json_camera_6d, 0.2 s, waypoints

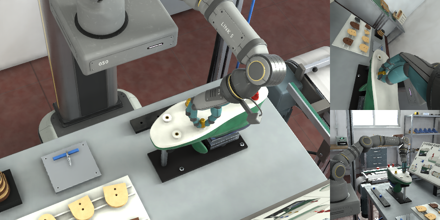R 86 27 1249, -5 58 81, -99 -12 3, 7, tips 13 29 104, 20 47 105, 6 51 105. Base. Camera 1223, 5 -58 -81
{"arm": {"position": [0.086, 0.027, 1.249], "rotation": [-0.115, 0.805, -0.583, -0.992, -0.124, 0.026], "gripper": 0.007, "thumb": [0.013, 0.029, 0.104], "index": [0.020, 0.047, 0.105], "middle": [0.006, 0.051, 0.105]}, "base": [0.000, 0.000, 0.000]}

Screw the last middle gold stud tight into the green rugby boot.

{"arm": {"position": [0.086, 0.027, 1.249], "rotation": [-0.116, 0.805, -0.582, -0.992, -0.124, 0.026], "gripper": 0.000, "thumb": [0.015, 0.036, 0.102], "index": [0.019, 0.045, 0.104], "middle": [0.005, 0.046, 0.103]}, "base": [0.000, 0.000, 0.000]}
